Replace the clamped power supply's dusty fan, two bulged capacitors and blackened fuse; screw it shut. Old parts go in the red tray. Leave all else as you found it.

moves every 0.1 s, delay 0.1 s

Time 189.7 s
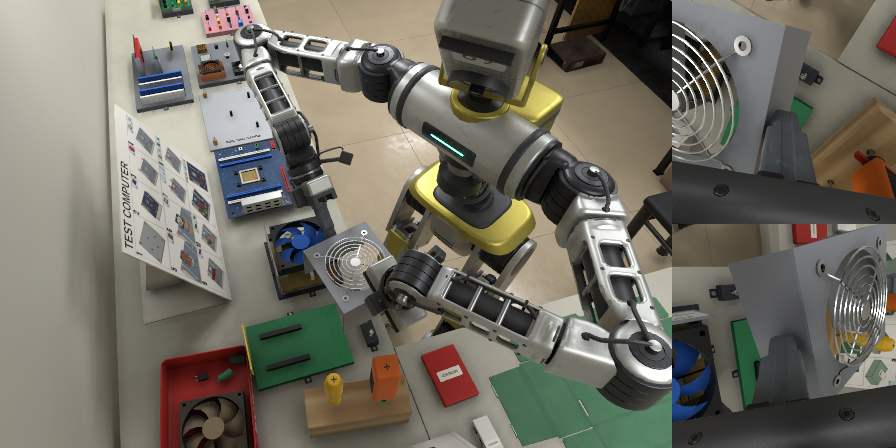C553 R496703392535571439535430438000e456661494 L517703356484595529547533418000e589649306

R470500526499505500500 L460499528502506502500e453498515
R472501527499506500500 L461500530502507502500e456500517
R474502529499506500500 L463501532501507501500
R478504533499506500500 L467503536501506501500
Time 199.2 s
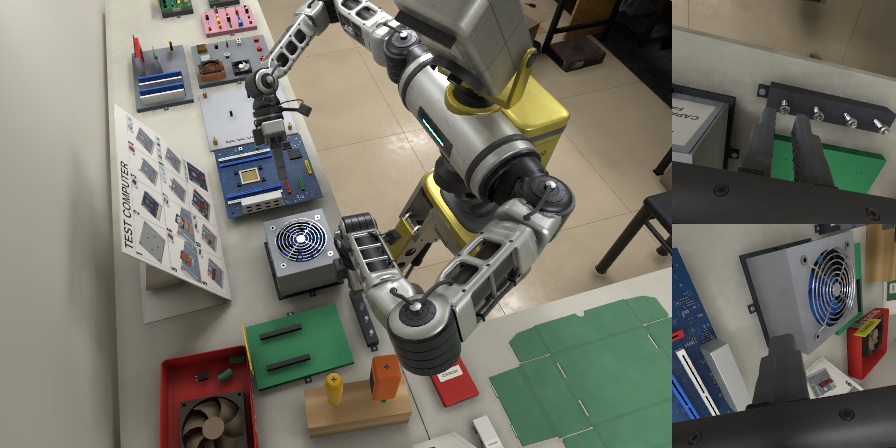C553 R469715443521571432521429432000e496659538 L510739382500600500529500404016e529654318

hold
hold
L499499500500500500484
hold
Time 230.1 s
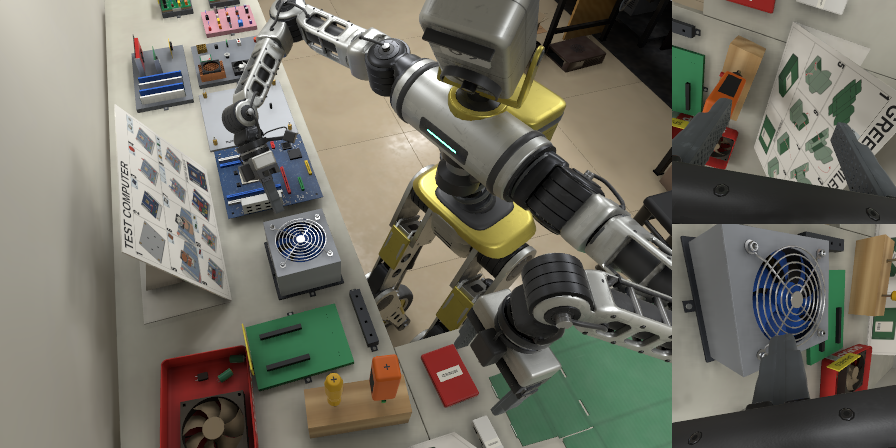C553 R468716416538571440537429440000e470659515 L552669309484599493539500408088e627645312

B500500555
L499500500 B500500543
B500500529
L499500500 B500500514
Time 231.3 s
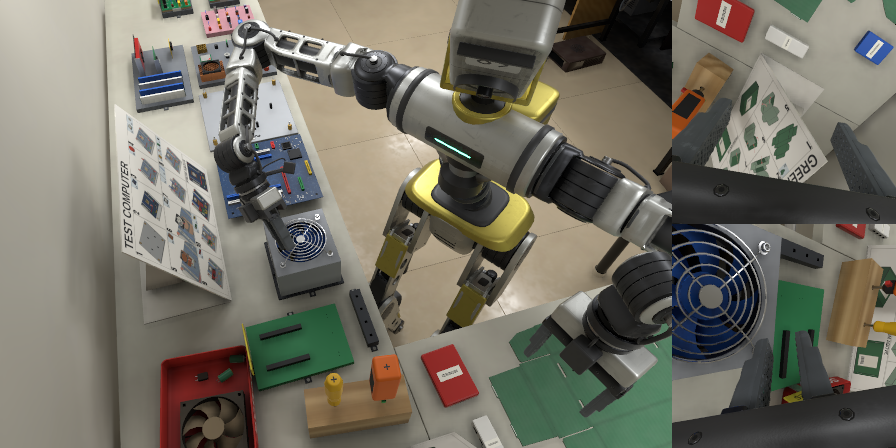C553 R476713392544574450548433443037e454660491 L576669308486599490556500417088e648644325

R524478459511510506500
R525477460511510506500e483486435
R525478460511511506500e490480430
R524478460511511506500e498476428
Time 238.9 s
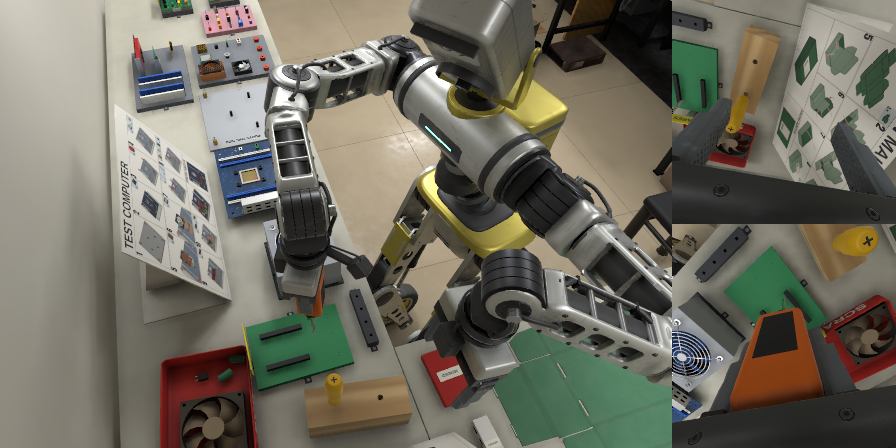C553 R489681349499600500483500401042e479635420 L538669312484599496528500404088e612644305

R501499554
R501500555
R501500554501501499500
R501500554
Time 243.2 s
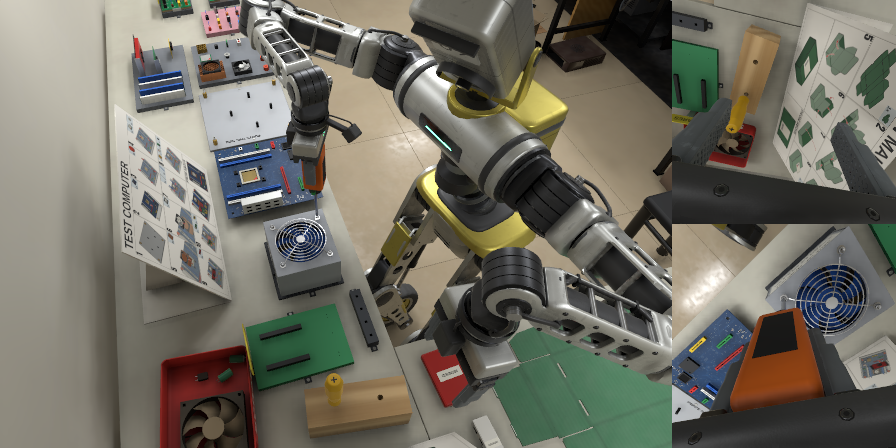C553 R488690424500600500482500402042e460642490 L538669312483599495528500404088e612644305

R499508500
hold
hold
hold
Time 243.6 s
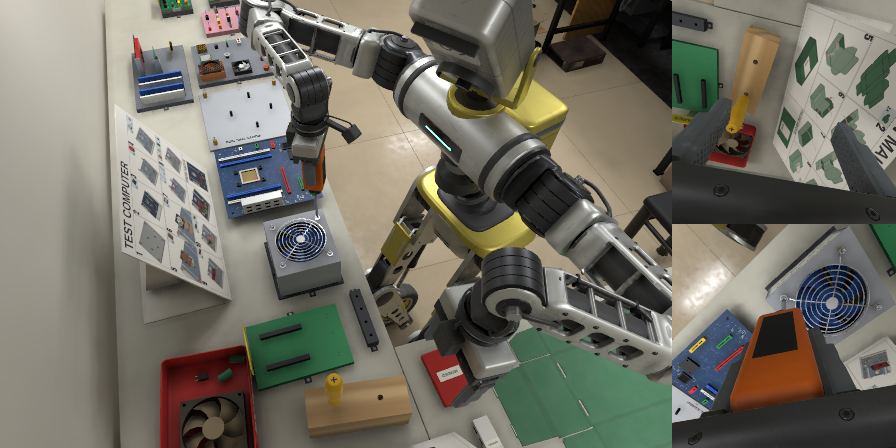C553 R488691424500600500482500402042e460642490 L538669312484599495528500404088e612644305

R500507500
hold
R499507500500500500500
R499507500
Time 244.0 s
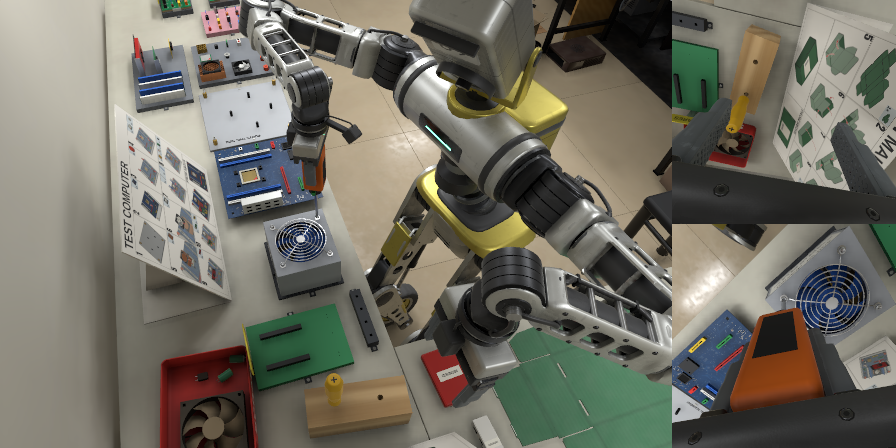C553 R488691424500600500482500402042e460642490 L538669312483599495528500404088e612644305

hold
hold
hold
hold
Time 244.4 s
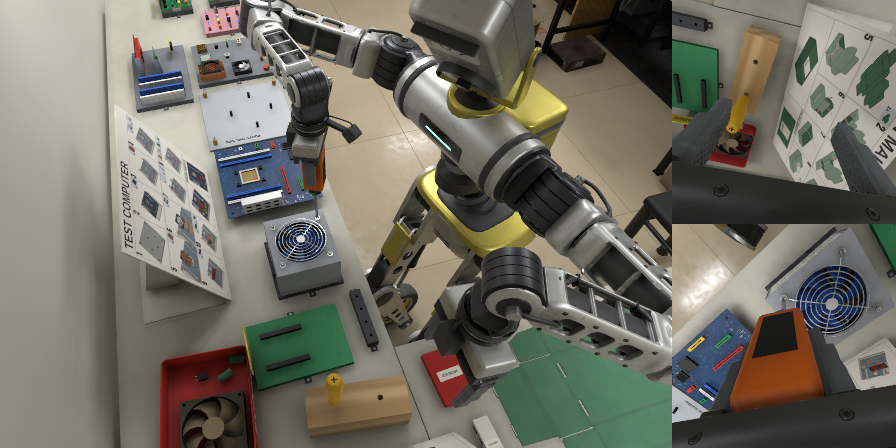C553 R488691424500600500483500401042e460642490 L538669313483599495528500404088e612644305

hold
hold
R499493500
R500481498e502488498
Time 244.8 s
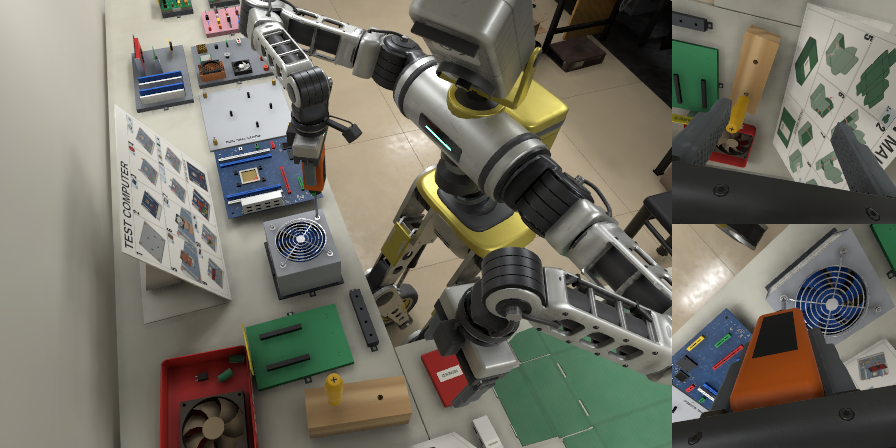C553 R488691424500600500484500401042e460642490 L538669312484599495528500404088e612644305

R504478485e499483483
R509477469e496480464
R514491456
R513500451
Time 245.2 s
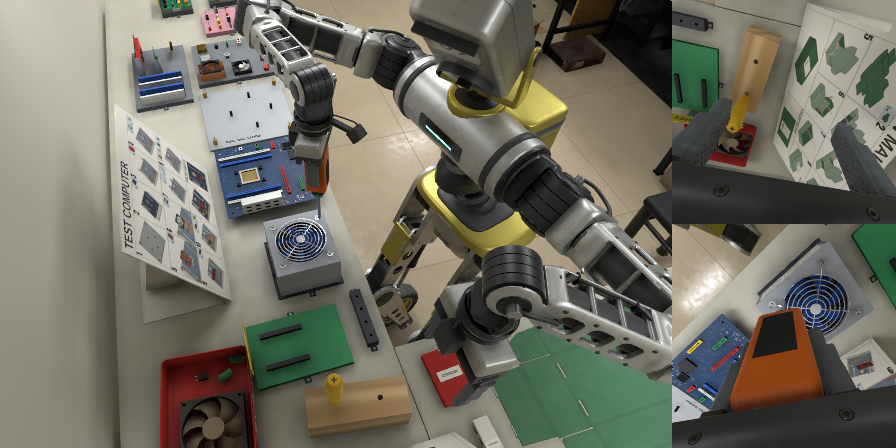C553 R490685415500600500482500402042e459637483 L538669313483599495528500404088e612644305

R512502458
R510504470
R505504485
R501502495
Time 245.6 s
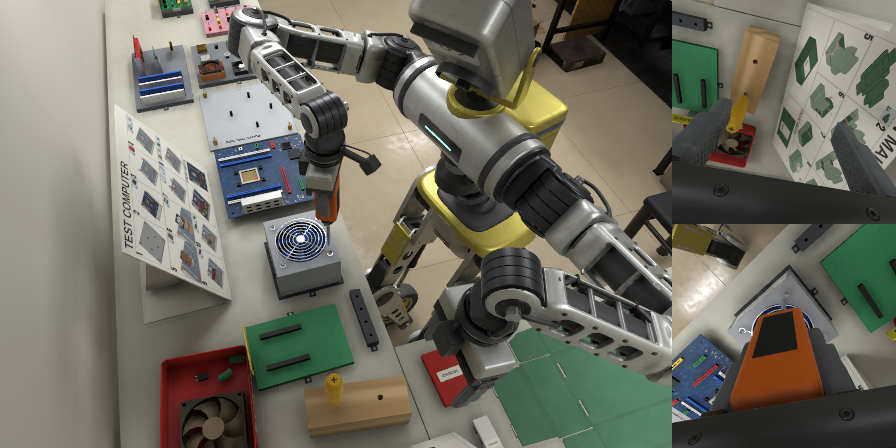C553 R495686399500600500482500402042e459635462 L538669312484599495528500404088e612644305

hold
hold
R500504500
R500509500
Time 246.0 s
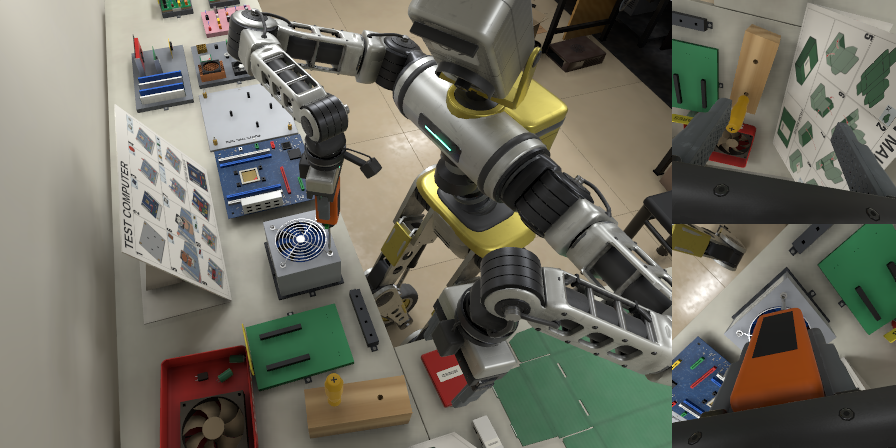C553 R495686399500600500482500402042e459635461 L538669312484599495528500404088e612644305

R500513501
R501513501
R500509500
hold
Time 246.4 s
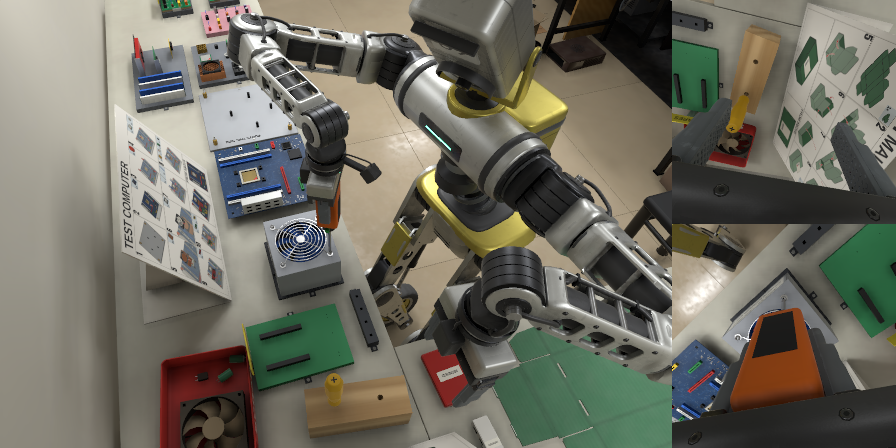C553 R495690399500600500482500402042e459637461 L538669313483599495528500404088e612644305

hold
hold
hold
hold
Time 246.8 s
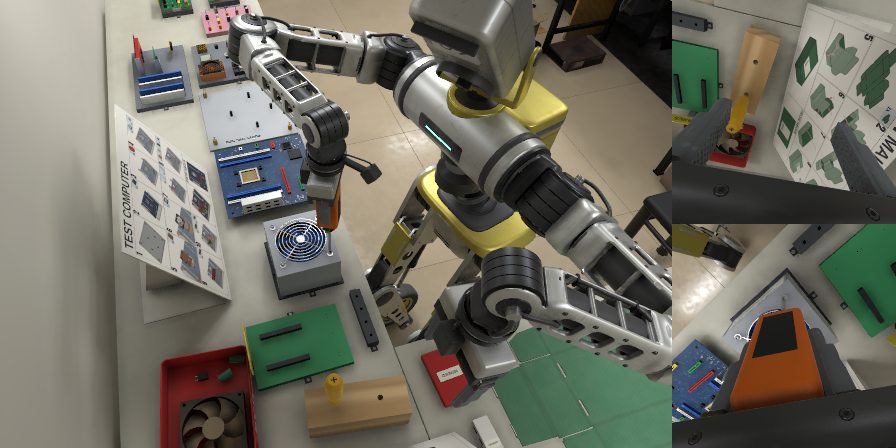C553 R495690399500600500482500402042e459637461 L538669313484599495528500404088e612644305

hold
hold
hold
hold
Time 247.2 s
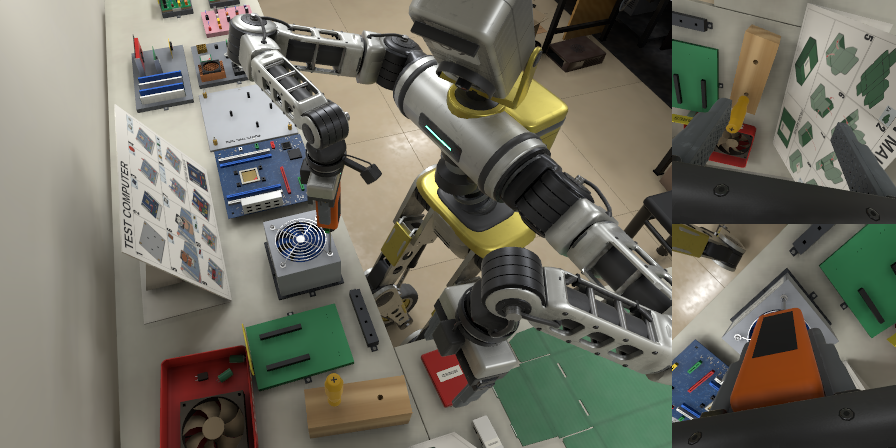C553 R495690399500600500482500402042e459637461 L538669313484599495528500404088e612644305

hold
hold
R499508500
hold
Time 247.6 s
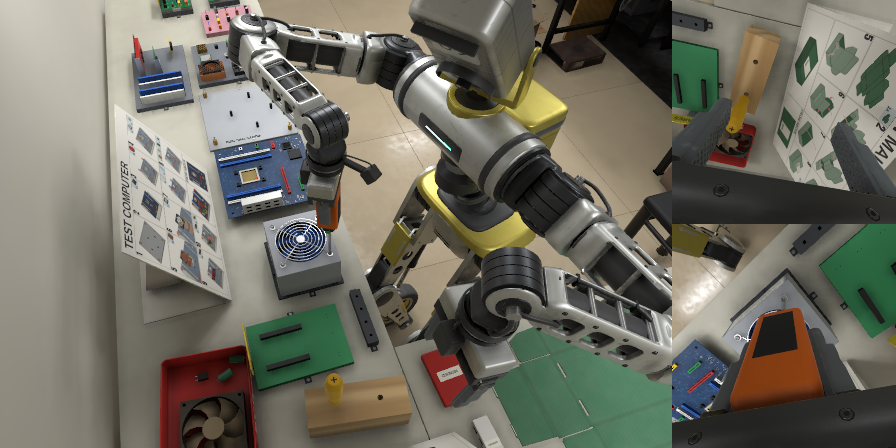C553 R495690399500600500482500402042e459637461 L538669313484599495528500404088e612644305

R500508500
R500508500
hold
hold
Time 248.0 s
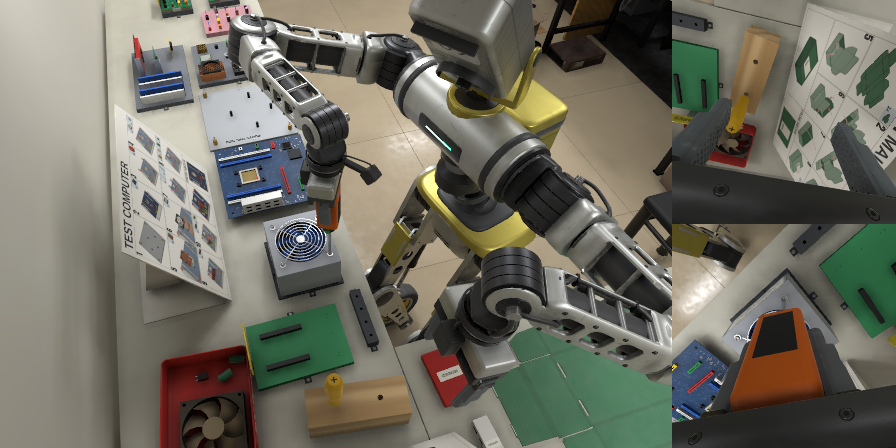C553 R495690399500600500482500402042e459638461 L538669313483599495528500404088e612644305

R499508500
hold
hold
R500508500
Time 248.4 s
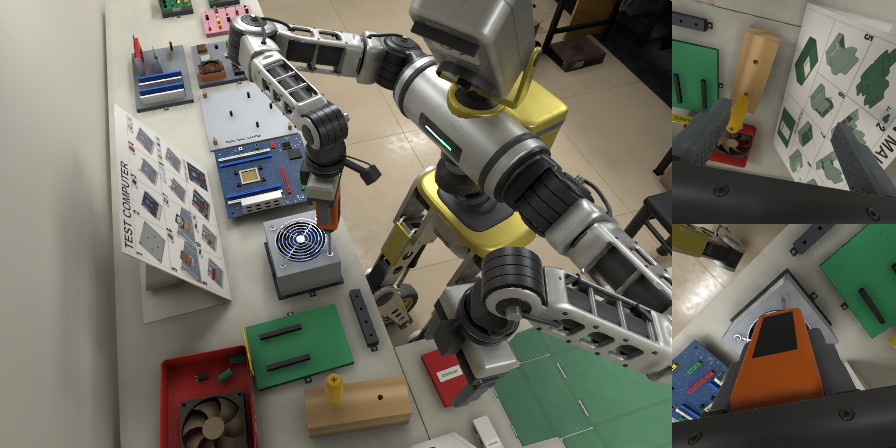C553 R495690399500600500482500402042e459638461 L538669313483599495528500404088e612644305

R500507500
hold
hold
hold
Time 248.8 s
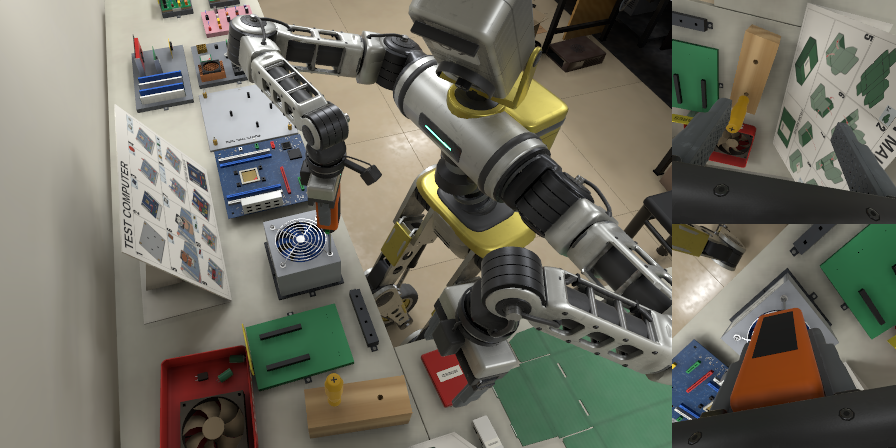C553 R495691399500600500483500401042e459638461 L538669313484599495528500404088e612644305

hold
hold
hold
hold
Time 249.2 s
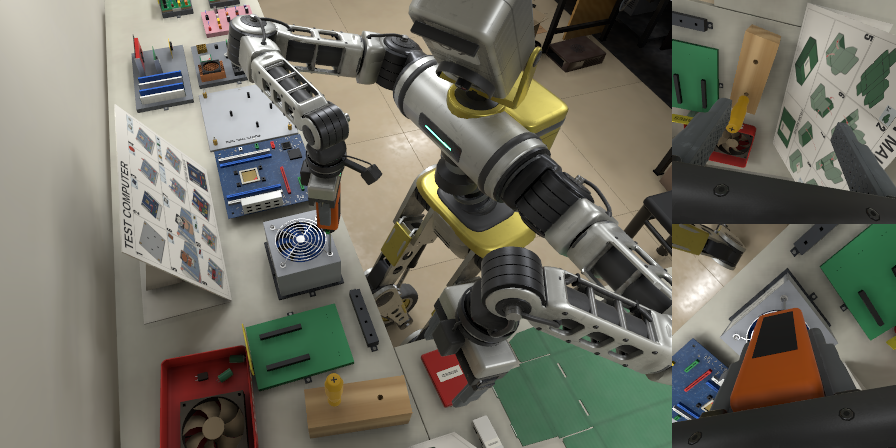C553 R495691399500600500484500401042e459638461 L538669313484599495528500404088e612644305

R499493500
R497481499e503488503
R484478496e502489506
R469477491e501492506
R458488488
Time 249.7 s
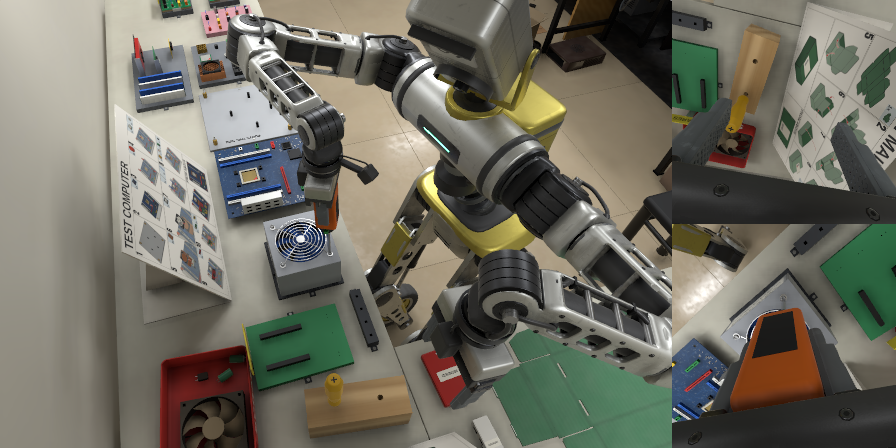C553 R492688398501600500482500402042e459637462 L537669312484599496528500404088e612645305

R451499485
R457502488
R469503492
R484502496
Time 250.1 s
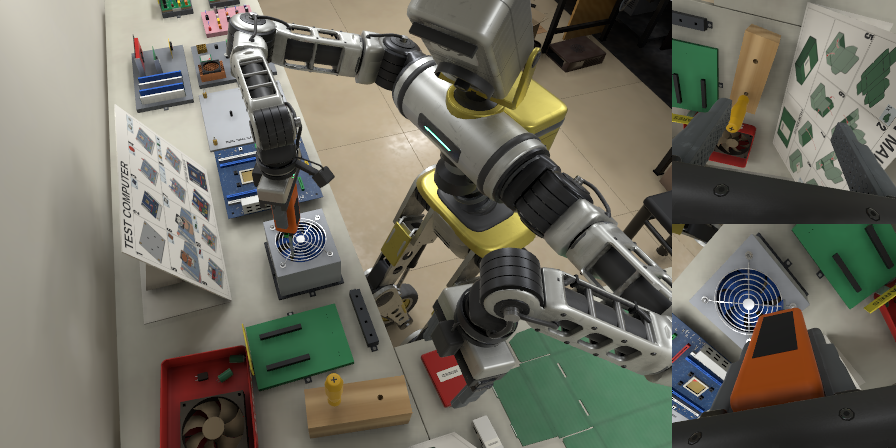C553 R474685392501600500481500402042e458638462 L537669312484599495528500404088e612644305

hold
hold
hold
hold
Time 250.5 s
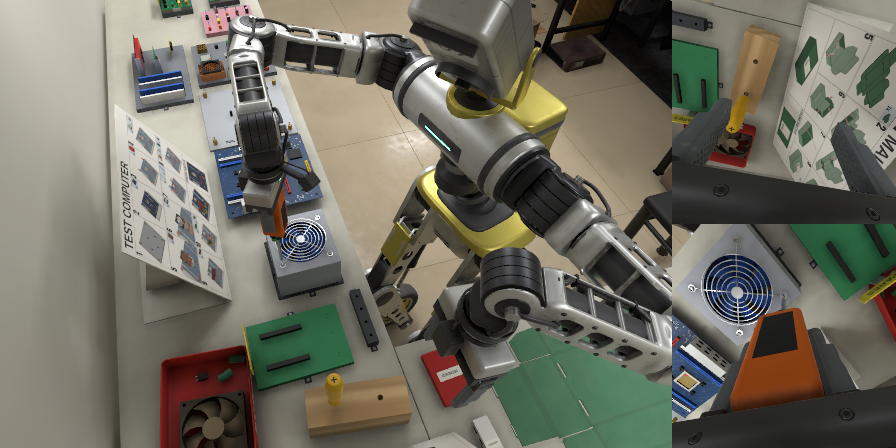C553 R470686391500600500482500402042e458639462 L537669312484599495528500404088e612644305

hold
R500504500
R500510500
R500514500
R500513500
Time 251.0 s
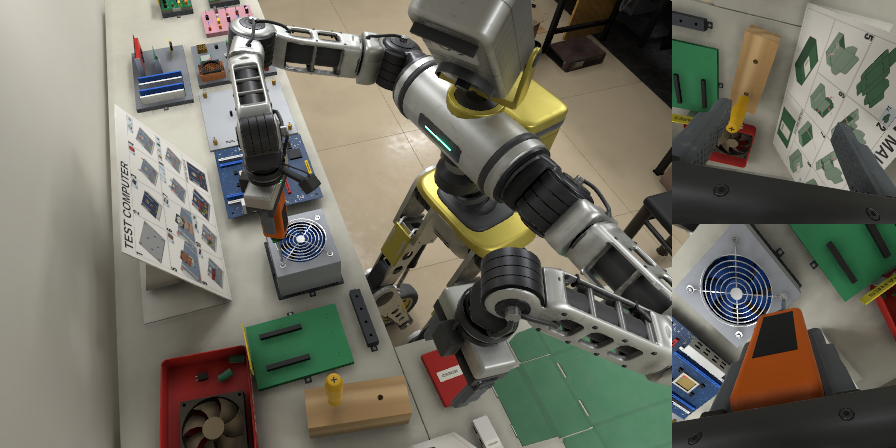C553 R470688391500600500482500402042e458640462 L538669312484599495528500404088e612644305

R500509500
hold
hold
hold
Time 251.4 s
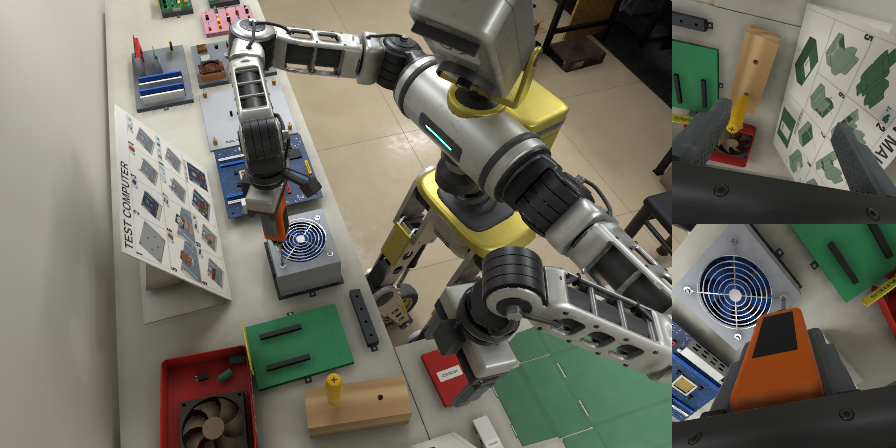C553 R470690391500600500482500402042e458641462 L538669313483599495528500404088e612644306

hold
R499509500
hold
hold
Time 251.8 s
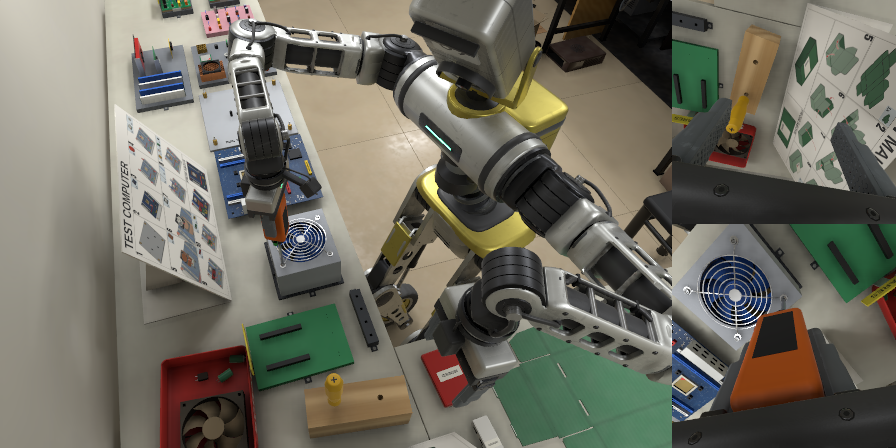C553 R470690391500600500482500402042e458641462 L538669313484599495528500404088e612644305

R499509500
hold
hold
R500509500
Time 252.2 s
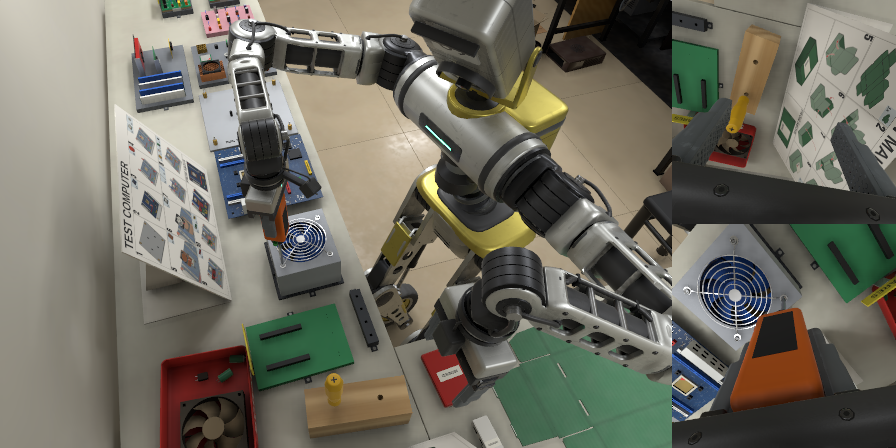C553 R470690391500600500482500402042e458641462 L538669313483599495528500404088e612644305

hold
R499509500
R499509500
hold
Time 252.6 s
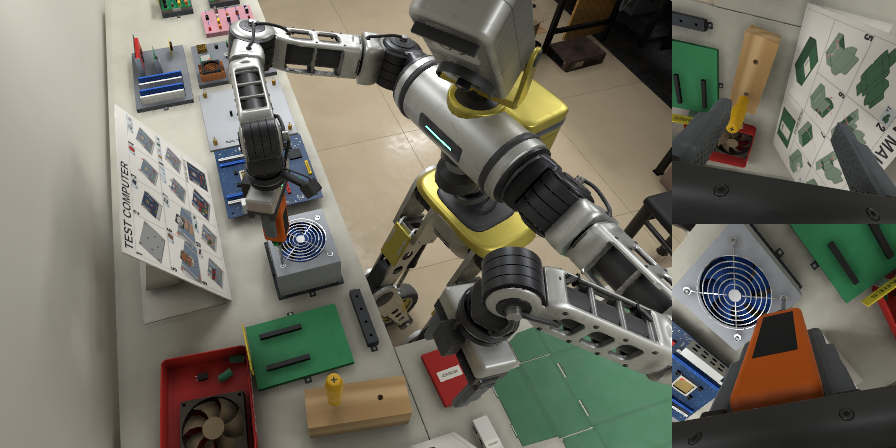C553 R470690391500600500482500402042e458641462 L538669313483599495528500404088e612644305

hold
hold
hold
R499509500
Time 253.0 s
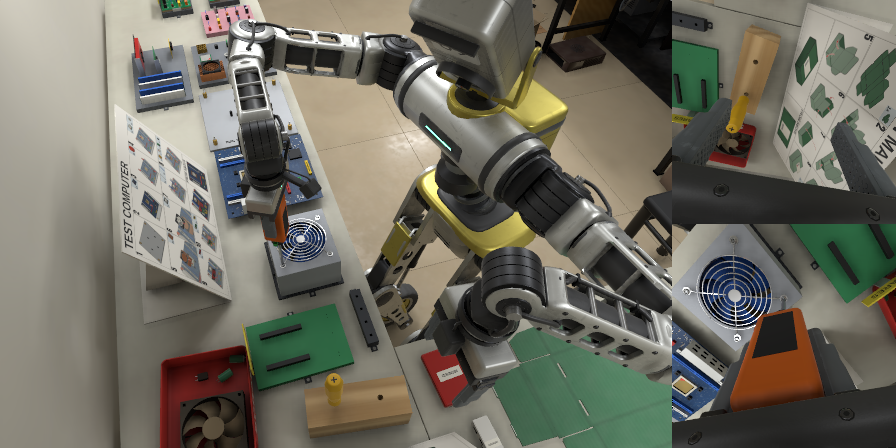C553 R470690391500600500482500402042e458641462 L538669313483599495528500404088e612644305

hold
hold
R500507500500501500500
hold
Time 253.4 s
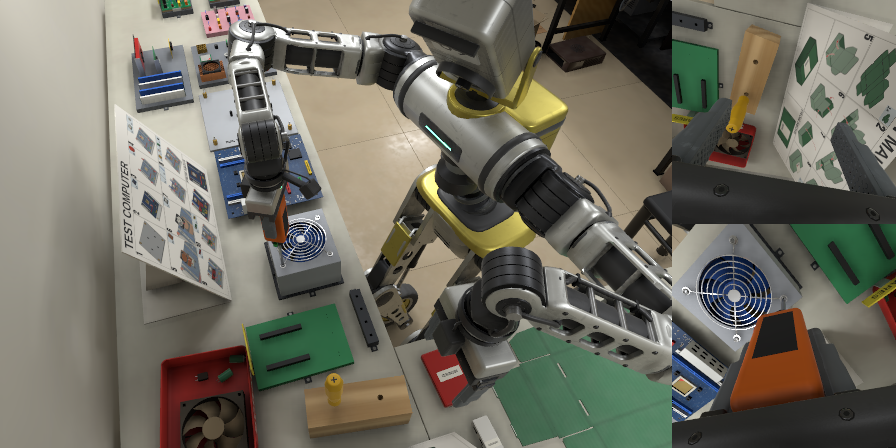C553 R470691391500600500482500402042e458641462 L538669313483599495528500404088e612644305

hold
hold
hold
hold
